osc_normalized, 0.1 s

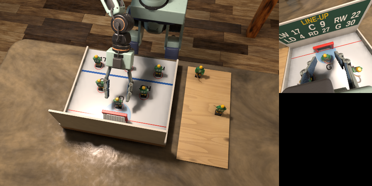R 573 -46 114, 63 1 -77, 2 -100 0, 73. Camera 970 152 992, -43 -12 -90, -21 98 -3

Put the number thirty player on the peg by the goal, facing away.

[-0.053, -0.004, 0.129, 0.000, 0.000, 0.000, -0.06]
